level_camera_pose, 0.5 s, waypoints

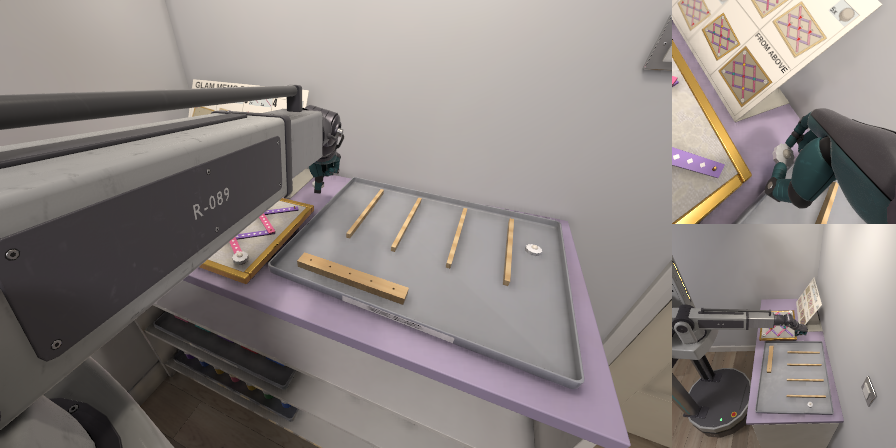R -48 397 720, 0 100 1, 1 -1 100, 9, tips 18 27 104, 17 69 105, 7 33 73, -8 29 67, -17 31 59. Base. Camera 458, -1 58 81, 100 1 0
R488599430500600501501499600009t500500500i500500500m500500500r500500500l500500500 B500500500

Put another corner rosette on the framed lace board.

R473603419500600500490500599000t500503499i501496499r500500499l500500501
